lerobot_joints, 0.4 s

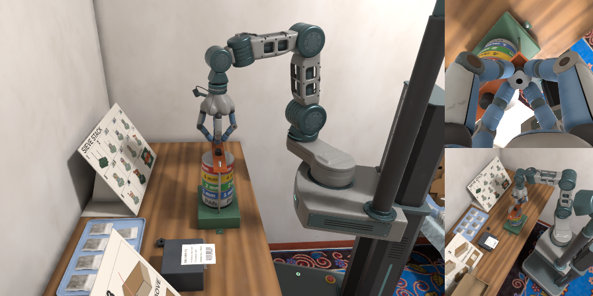R joints 51 -79 2 105 1 74 -168, 455 25 1061, 0 0 -100, -96 -27 0, 23, tips 0 -21 156, 22 0 157, 0 21 157, -20 0 157. Torso joints 591. Base. Camera 264 956 1529, 16 -87 -47, -98 -19 2
{"j1.pos": 51.2, "j2.pos": -79.4, "j3.pos": 1.9, "j4.pos": 104.5, "j5.pos": 0.7, "j6.pos": 73.6, "j7.pos": -167.9, "grip.pos": 14, "thumb_x.pos": 0.0, "thumb_y.pos": -21.0, "thumb_z.pos": 155.9, "index_x.pos": 22.0, "index_y.pos": 0.0, "index_z.pos": 156.5, "middle_x.pos": 0.0, "middle_y.pos": 21.0, "middle_z.pos": 157.2, "ring_x.pos": -20.3, "ring_y.pos": 0.0, "ring_z.pos": 156.9, "t1.pos": 591.1, "forward.pos": 0.0, "left.pos": 0.0, "turn_left.pos": 0.0}

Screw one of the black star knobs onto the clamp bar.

{"j1.pos": 51.3, "j2.pos": -79.5, "j3.pos": 2.1, "j4.pos": 105.2, "j5.pos": 0.6, "j6.pos": 72.7, "j7.pos": -167.8, "grip.pos": 5, "thumb_x.pos": 0.0, "thumb_y.pos": 1.1, "thumb_z.pos": 143.9, "index_x.pos": -13.6, "index_y.pos": 0.0, "index_z.pos": 132.5, "middle_x.pos": 0.0, "middle_y.pos": -17.0, "middle_z.pos": 131.2, "ring_x.pos": 16.1, "ring_y.pos": 0.0, "ring_z.pos": 131.6, "t1.pos": 591.1, "forward.pos": 0.1, "left.pos": 0.0, "turn_left.pos": 0.0}
